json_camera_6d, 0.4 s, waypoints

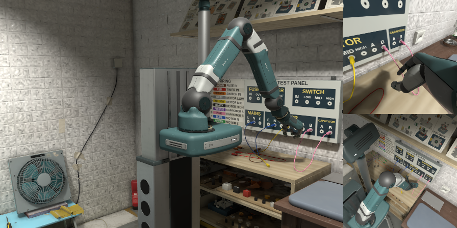R 571 104 1476, 5 71 70, 96 16 -24, 13, tips 15 27 124, 15 67 125, 7 43 74. Base. Camera 457, -1 -99 -14
{"arm": {"position": [0.571, 0.104, 1.476], "rotation": [0.284, -0.680, 0.676, 0.958, 0.164, -0.237], "gripper": 0.013, "thumb": [0.015, 0.027, 0.124], "index": [0.015, 0.067, 0.125], "middle": [0.007, 0.043, 0.074]}, "base": [0.000, 0.000, 0.000]}

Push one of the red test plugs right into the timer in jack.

{"arm": {"position": [0.561, 0.109, 1.485], "rotation": [0.053, -0.571, 0.819, 0.999, 0.029, -0.044], "gripper": 0.013, "thumb": [0.015, 0.027, 0.124], "index": [0.015, 0.067, 0.125], "middle": [0.007, 0.043, 0.074]}, "base": [0.000, 0.000, 0.000]}
